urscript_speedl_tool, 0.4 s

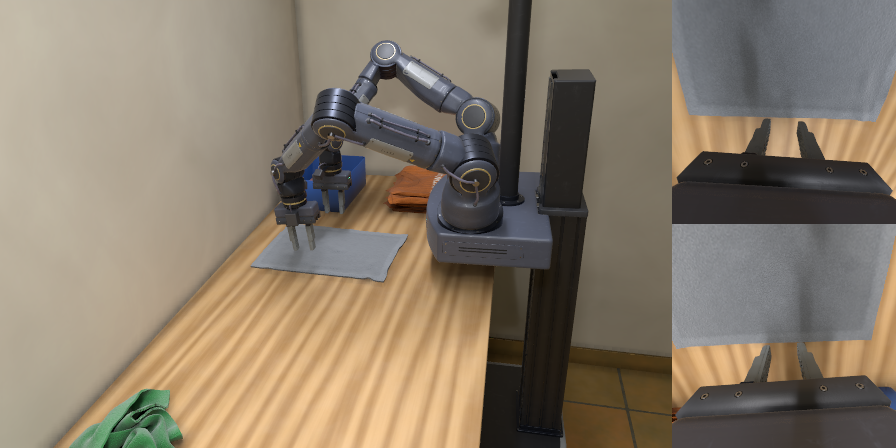R -43 731 1715, 3 100 -1, -95 3 31, 37. L -126 728 1468, 12 99 -3, 95 -12 -30, 38. Base. Camera 809, -2 41 91, 100 5 0

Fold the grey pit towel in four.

speedl(in_tool([-0.003, 0.201, 0.017, 0.06, 0.00, 0.03]), a=5) # right
rq_move(169) # right
speedl(in_tool([0.004, -0.208, -0.005, 0.06, -0.02, 0.03]), a=5) # left
rq_move(168) # left
set_base([0.000, 0.000, 0.000])
